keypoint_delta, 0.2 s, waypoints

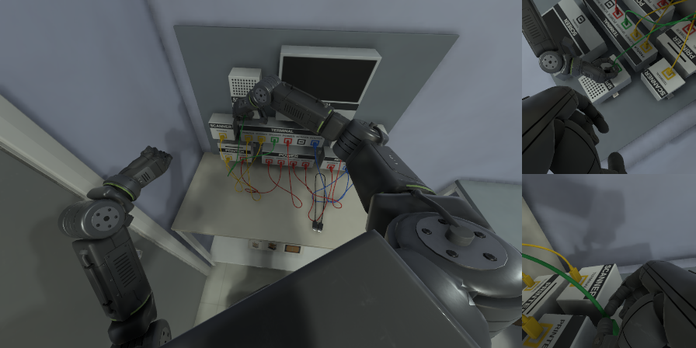R -67 414 597, 5 87 48, -99 0 12, 0, tips 14 29 91, 16 46 92, 5 36 62, -8 34 55, -18 33 50. L -293 338 324, -46 18 87, -88 0 -47, 14, tips 14 -21 90, 14 -58 91, 5 -37 62, -8 -34 55, -18 -33 50. Base. Head -25 52. Camera 1603, 0 79 61, 100 0 0

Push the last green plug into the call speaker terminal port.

R502499500504500500496500501t501507496i502492496m500500495r500500497l500500498 L500500500495500498503500502t500500500i500500500m500500500r500499499l500500500 B500500500
